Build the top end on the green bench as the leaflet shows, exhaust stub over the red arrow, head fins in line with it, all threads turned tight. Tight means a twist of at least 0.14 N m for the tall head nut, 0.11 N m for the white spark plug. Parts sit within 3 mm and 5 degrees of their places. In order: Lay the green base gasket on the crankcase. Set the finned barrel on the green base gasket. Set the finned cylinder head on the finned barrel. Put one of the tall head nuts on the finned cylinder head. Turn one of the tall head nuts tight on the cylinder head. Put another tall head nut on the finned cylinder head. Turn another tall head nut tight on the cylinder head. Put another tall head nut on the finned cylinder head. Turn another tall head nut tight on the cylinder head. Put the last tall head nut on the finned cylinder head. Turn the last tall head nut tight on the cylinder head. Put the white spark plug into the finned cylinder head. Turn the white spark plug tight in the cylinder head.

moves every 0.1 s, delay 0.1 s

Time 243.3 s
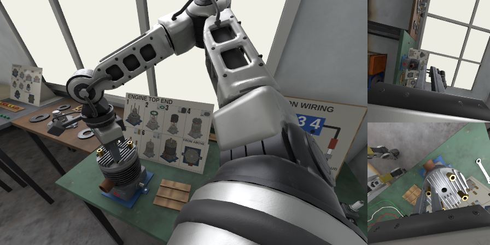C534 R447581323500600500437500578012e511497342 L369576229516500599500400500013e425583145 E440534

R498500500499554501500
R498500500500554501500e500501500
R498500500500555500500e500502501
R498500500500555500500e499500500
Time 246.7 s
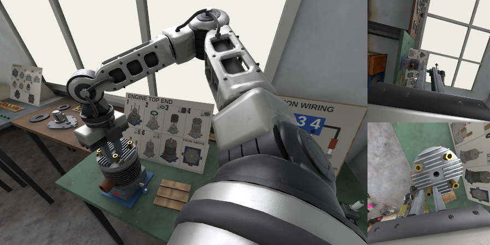C534 R447581323500600500539500592021e512504346 L369576229516500599500400500013e425583145 E440534

R500500500500445500500
R500500500500445500500
R500500500500445500500
R500500500500445500500e500498499
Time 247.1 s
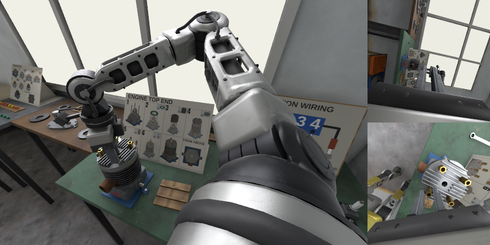C534 R447581323500600500460500592021e512505347 L369576229516500599500400500013e425583145 E440534

R500500500500445500500
R500500500500446500500
R500500500500446500500e500499500
R500500500500445500500
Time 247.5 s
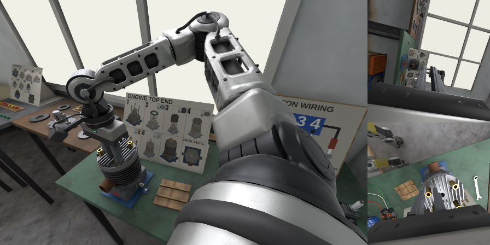C534 R447581323500600500406500535021e512505347 L369576229516500599500400500013e425583145 E440534

R500500500500445500500
R500500500500445500500
R500500500500445500500e501497499
R500500500500445500500
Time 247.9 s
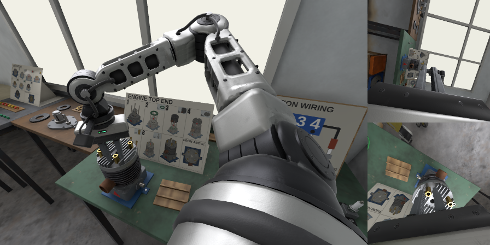C534 R447581323500600500410500457021e512506347 L369576229516500599500400500013e425583145 E440534

R500500500500449500500
R500500500500468500500
R500500500500488500500
hold
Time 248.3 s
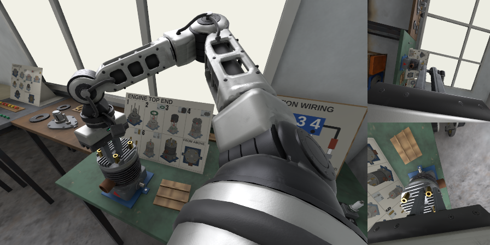C534 R447581323500600500457500410021e512506347 L369576229516500599500400500013e425583145 E440534

R500500500500500500487
hold
hold
hold
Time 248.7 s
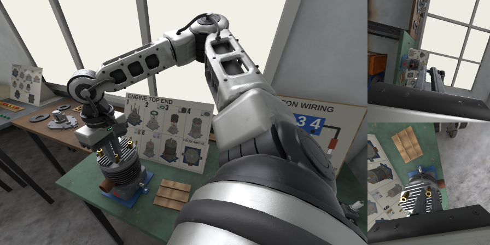C534 R447581323500600500459500409013e512506347 L369576229516500599500400500013e425583145 E440534

R500500500500504500500
R500500500500523500496
R500500500500543500500
R500500500500552500500e499494497
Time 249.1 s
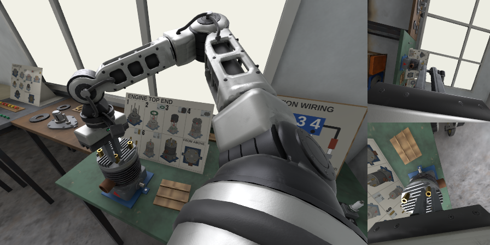C534 R447581323500600500447500416012e512505346 L369576229516500599500400500013e425583145 E440534

R500500500500554500500
R500500499500555500500
R499500499500555500500e499493497
R499500499500555500500
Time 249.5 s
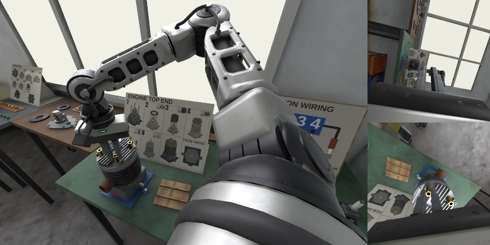C534 R447581323500600500402500478012e512502345 L369576229516500599500400500013e425583145 E440534

R499500499500555500500
R499500499500554500500
R499500499500554501500
R499500499500555501500e498492495
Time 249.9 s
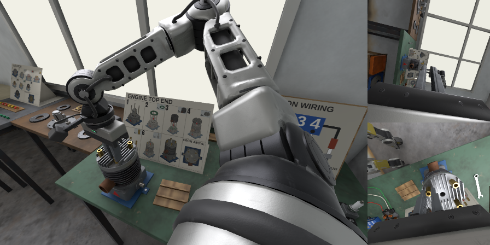C534 R447581323500600500417500555012e511498343 L369576229516500599500400500013e425583145 E440534

R499500500500555501500e500500500
R498500500500555501500
R498500500500555501500e500500500
R498500500500555501500e500502501
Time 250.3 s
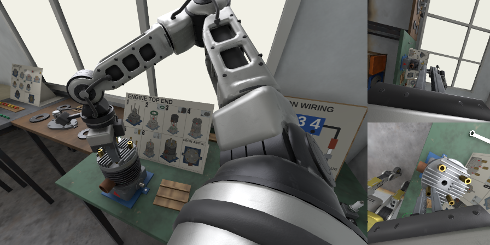C534 R447581323500600500482500598012e510496341 L369576229516500599500400500013e425583145 E440534

R498500500500554501500e500500500
R498500500500554501500e500501500
R498500500500555501500
R498500501500555501500e500501501
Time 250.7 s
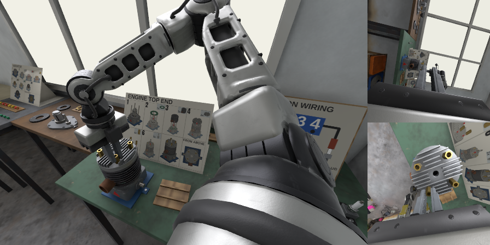C534 R447581323500600500558500581012e510496342 L369576229516500599500400500013e425583145 E440534

R498500501500555500500e500501501
R499500501500555500500e500502501
R499500501500555500500e500501500
R499500501500555500500e499499499
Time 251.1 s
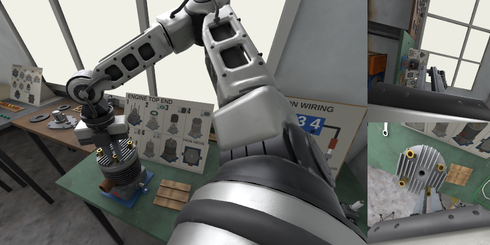C534 R447581323500600500599500514012e510496342 L369576229516500599500400500013e425583145 E440534

R499500501500555500500e500500500
R499500501500554500500
R499500501500551500510e498494496
R500500501500533500509
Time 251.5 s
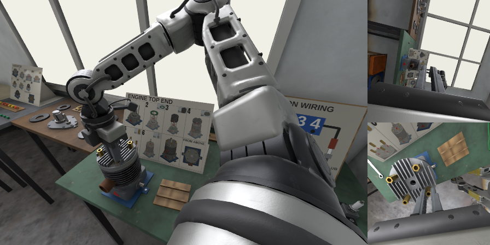C534 R447581323500600500579500438012e510495341 L369576229516500599500400500013e425583145 E440534

R500501500
hold
hold
hold
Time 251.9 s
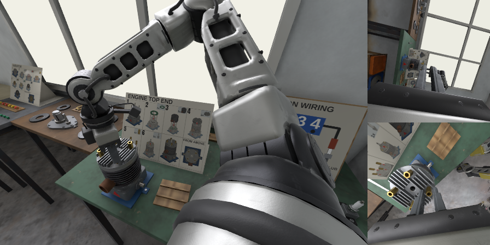C534 R447581323500600500558500418021e509494340 L369576229516500599500400500013e425583145 E440534

R500500500500478500500
R500500500500455500500
R500500500500446500500e504512508
R500500501501446500500
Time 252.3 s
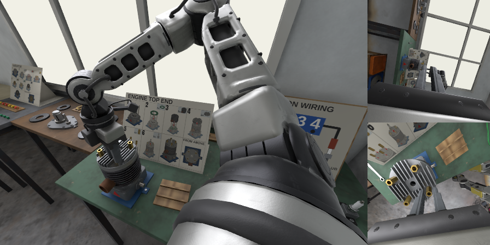C534 R447581323500600500586500449021e510496341 L369576229516500599500400500013e425583145 E440534

R501500500501445500500
R500500500500445500500e503510506
R500500500500445500500
R500500500500445500500
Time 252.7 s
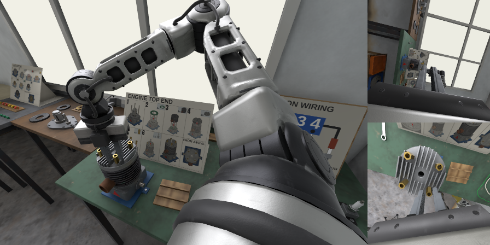C534 R447581323500600500596500526021e511500344 L369576229516500599500400500013e425583145 E440534

R500500500500445500500e502509505
R500500500500446500500
R500500500500446500500
R500500500500445500500e501508504
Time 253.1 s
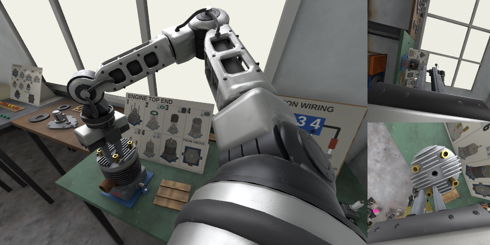C534 R447581323500600500548500588021e512504346 L369576229516500599500400500013e425583145 E440534

R500500500500445500500e501504502
R500500500500445500500
R500500500500445500500
R500500500500445500500
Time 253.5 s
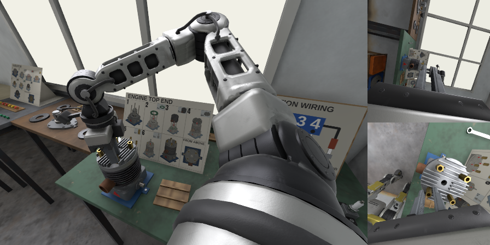C534 R447581323500600500469500595021e512505347 L369576229516500599500400500013e425583145 E440534

R500500500500446500500e500495498
R500500500500446500500
R500500500500445500500
R500500500500445500500
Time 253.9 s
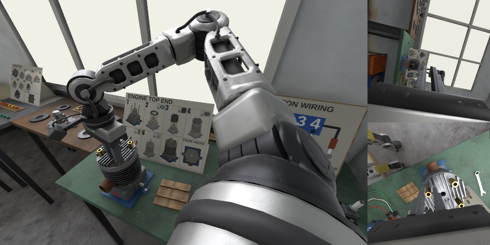C534 R447581323500600500410500544021e512505346 L369576229516500599500400500013e425583145 E440534

R500500500500445500500e499498499
R500500500500445500500
R500500500500445500500
R500500500500446500500e500498499
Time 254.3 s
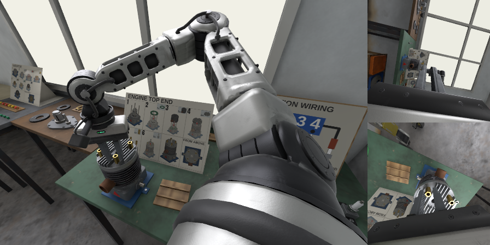C534 R447581323500600500406500466021e512505347 L369576229516500599500400500013e425583145 E440534

R500500500500446500500
R500500500501449500500
R500500500500467500500
hold
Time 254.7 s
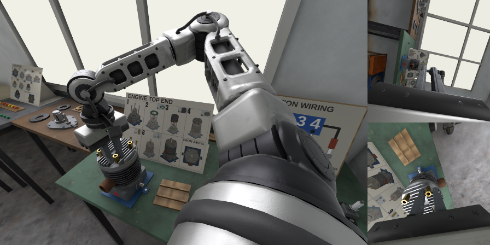C534 R447581323500600500454500411021e512505347 L369576229516500599500400500013e425583145 E440534

R500500500500498500500
R500500500500500500479
hold
hold
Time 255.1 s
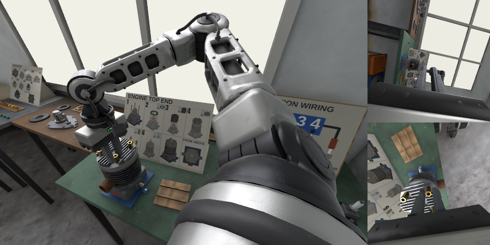C534 R447581323500600500459500409013e512506347 L369576229516500599500400500013e425583145 E440534

hold
R500500500500504500500
R500500500500522500500
R500500500500541500500
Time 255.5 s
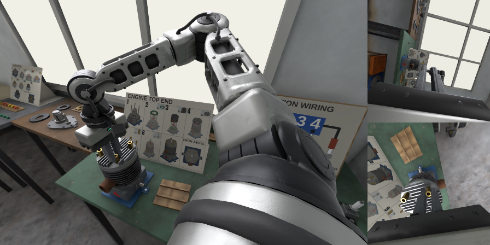C534 R447581323500600500453500412012e512506347 L369576229516500599500400500013e425583145 E440534

R500500500500550500500e499495498
R500500500500552500500
R500500500500552500500
R499500499500553500500
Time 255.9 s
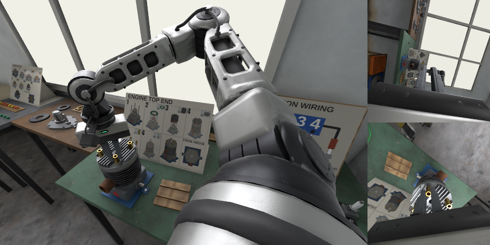C534 R447581323500600500406500465012e512503346 L369576229516500599500400500013e425583145 E440534

R499500499500553500500e498493496
R499500499500552500500
R499500499500552500500
R499500499500553500500
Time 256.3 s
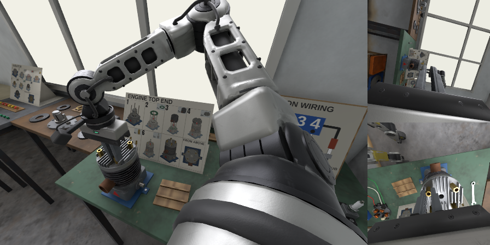C534 R447581323500600500409500540012e511500344 L369576229516500599500400500013e425583145 E440534

R499500499500553500500
R499500499500553500500e499497498
R498500500500552501500e500502501
R498500500500552501500e500501501
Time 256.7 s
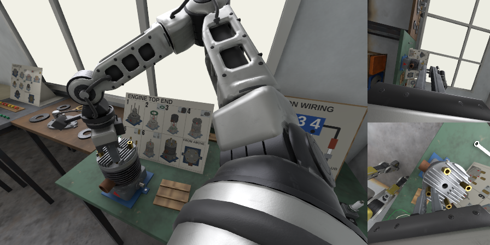C534 R447581323500600500464500593012e510496341 L369576229516500599500400500013e425583145 E440534

R498500500500553501500e500502501
R498500500500553501500
R498500500500552501500e500499500
R498500500500552501500e500501501
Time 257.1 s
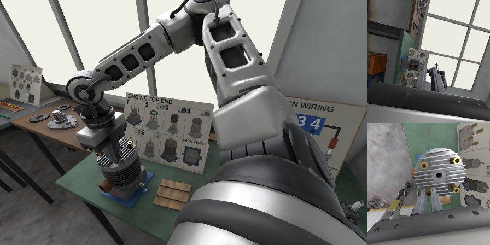C534 R447581323500600500539500592012e510496341 L369576229516500599500400500013e425583145 E440534

R498500500500553501500e500500500
R498500501500553501500e500501500
R498500501500553501500e500499499
R499500501500552501500e501502501
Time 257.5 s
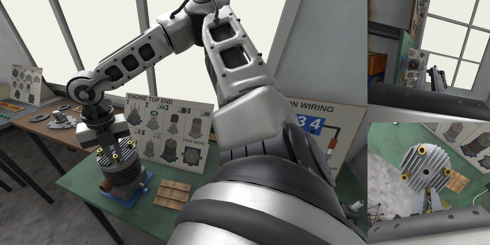C534 R447581323500600500592500539012e510496342 L369576229516500599500400500013e425583145 E440534

R499500501500550501500e500502501
R499500501500549500500e500502502
R499500501500549500500e500502501
R499500501500546500500
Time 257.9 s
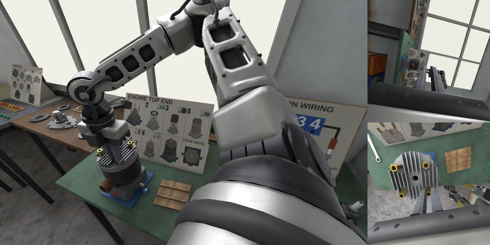C534 R447582323500600500595500468012e510497342 L369576229516500599500400500013e425583145 E440534

R499500500500530500500
R499500500
hold
hold
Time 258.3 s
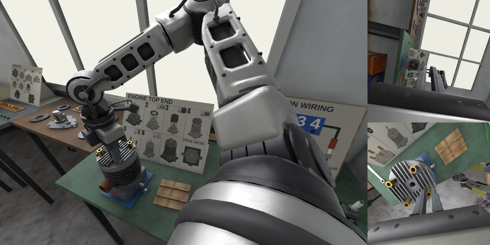C534 R447581323500600500578500438013e510495341 L369576229516500599500400500013e425583145 E440534

R499500500500501501514
hold
hold
hold
R500495500
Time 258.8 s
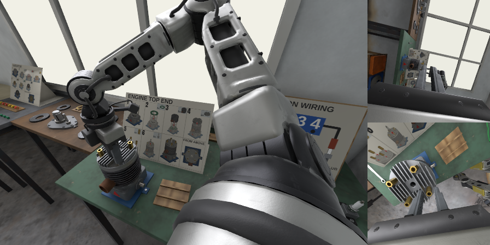C534 R447581323500600500578500437027e510495341 L369576229516500599500400500013e425583145 E440534

R500487500
R501480502501499500500
R503477504502497502500e514496500
R508479513505494505500
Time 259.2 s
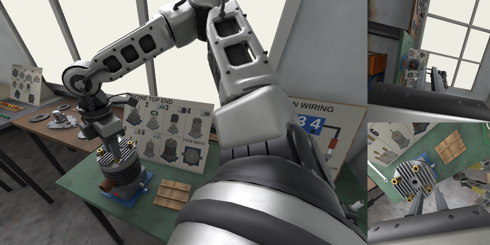C534 R447575324499600501578501438027e512494340 L369576229516500599500400500013e425583145 E440534

R514484525509489509500
R520487536514483511500
R526488544519480510500e559524509
R530488548521479507500
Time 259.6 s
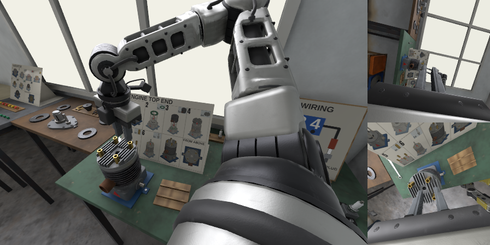C534 R454568335484598515587521456027e528496342 L369576229516500599500400500013e425583145 E440534

R533488549521480502500
R533489546520482498500
R532490540517484495500
R531491535516485492500
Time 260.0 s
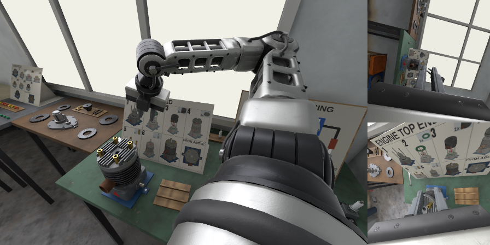C534 R468564355474589536594532490027e552515345 L369576229516500599500400500013e425583145 E440534

R536491534515485489500e506586498
R544491535514485486500e502573491
R553491533512485482500e510545486
R555489528510484480500e516521485
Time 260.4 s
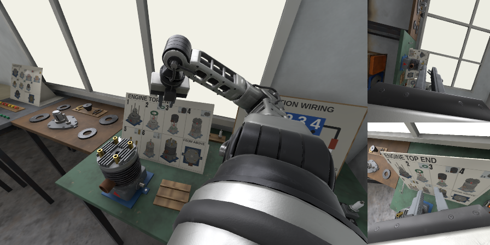C534 R484559369478585548597516518027e557549343 L369576229516500599500400500013e425583145 E440534

R556488525506483478500e518506487
R556489524503482478500e518498488
R554489525498481478500e521489490
R553491525494480479500e521479491
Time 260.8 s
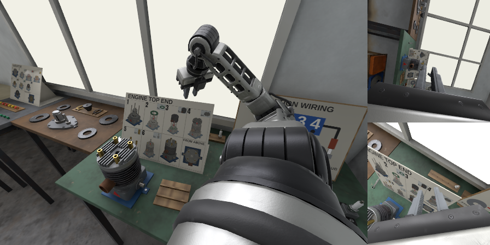C534 R507555379490586550589485543027e564555337 L369576229516500599500400500013e425583145 E440534

R552496526489478481500e517477493
R550502527485477483500e513477495
R545513526483477488500e507482498
R540524524481479492500e500490502
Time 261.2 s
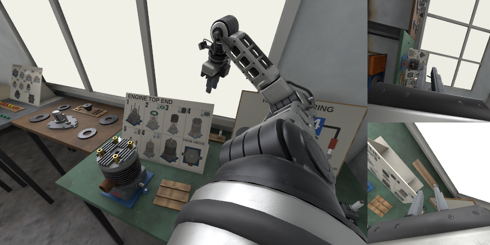C534 R529554390500595532565476572027e571546334 L369576229516500599500400500013e425583145 E440534

R535535522482482495500e496500503
R529543519483484497500
R521549514487488499500
R514553509491492500500e499507499
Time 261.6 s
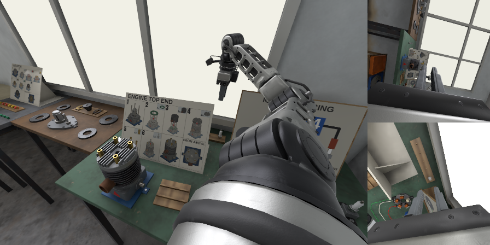C534 R543570399500600506543495590027e570544335 L369576229516500599500400500013e425583145 E440534

R508556505496496500500
R503556502499498500500
R501552500
R500544500
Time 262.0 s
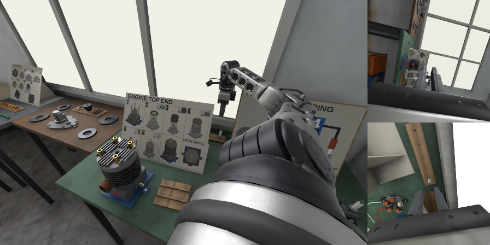C534 R546593401500600500537500593027e571548334 L369576229516500599500400500013e425583145 E440534

R499532501e499510498
R499521500e498511499
R500510500
hold
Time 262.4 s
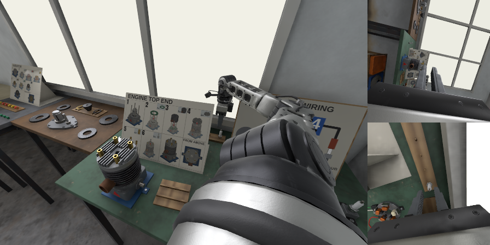C534 R545606401500600500537500593027e571552333 L369576229516500599500400500013e425583145 E440534

hold
R501507499
R503516498
R504521498
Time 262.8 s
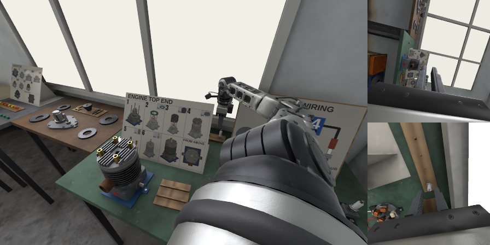C534 R546608400500600500538500593027e571552333 L369576229516500599500400500013e425583145 E440534

R504521499
R503520499
R503519499
R502517499
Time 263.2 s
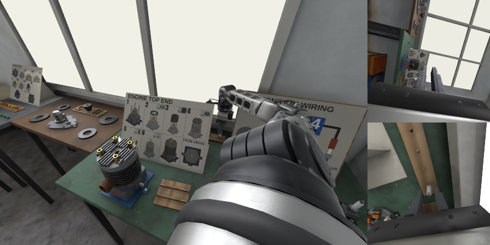C534 R547617400500600500538500593027e571554332 L369576229516500599500400500013e425583145 E440534

R501514500
R501508500
hold
hold
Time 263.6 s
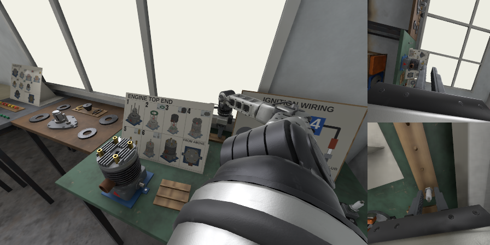C534 R548622400500600500538500593027e571555332 L369576229516500599500400500013e425583145 E440534

R500499500500500500481
hold
hold
hold
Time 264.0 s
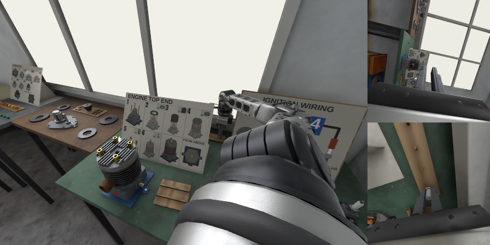C534 R548622400500600500538500593012e571555332 L369576229516500599500400500013e425583145 E440534

hold
R500500500500500500496
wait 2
R499491500
R499481500
R499466500
R500455500
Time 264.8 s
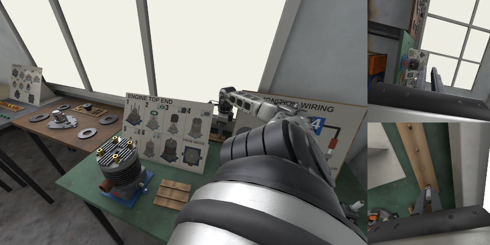C534 R548616400500600500538500593012e571555332 L369576229516500599500400500013e425583145 E440534

R500448500
R500446500
R499445500
R497446500500499500500
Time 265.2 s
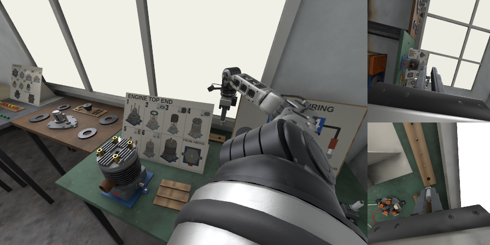C534 R548594400500600501538500593012e572551332 L369576229516500599500400500013e425583145 E440534

R492450501503495500500
R486456501506491499500
R475464501510485498500
R466471501514479497500
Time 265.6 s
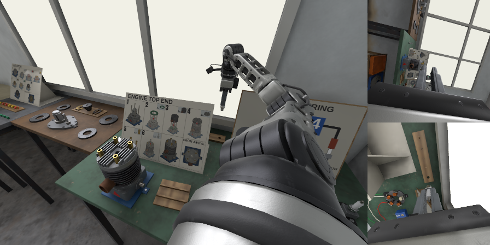C534 R543573400500600507529493596012e570547335 L369576229516500599500400500013e425583145 E440534

R459475501516474496500
R455478500517472495500
R453479498516471494500
R452479497514471494500
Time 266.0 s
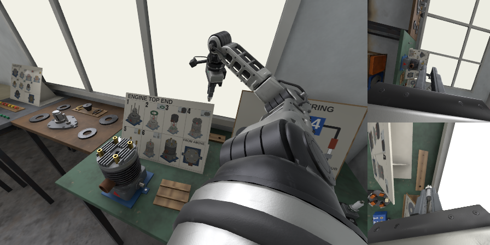C534 R525563400500595531490470595012e569546336 L369576229516500599500400500013e425583145 E440534

R452479495513470493500
R452479492512470493500
R452480489511470492500
R452482486510469491500
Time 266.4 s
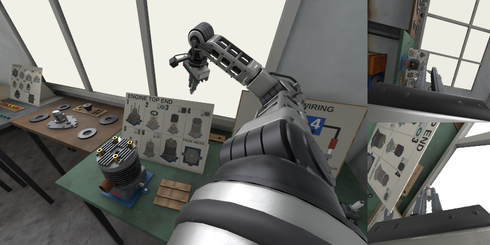C534 R505554398493588547448457574012e565541340 L369576229516500599500400500013e425583145 E440534

R452487483508469491500
R454493480507469490500
R456500476506469489500
R458505472504469489500
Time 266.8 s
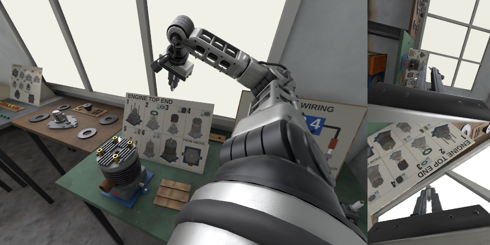C534 R485549390483584551415461536012e558534344 L369576229516500599500400500013e425583145 E440534

R460508469502469488500
R463510467501469487500
R465511464499469487500
R467511461498469487500
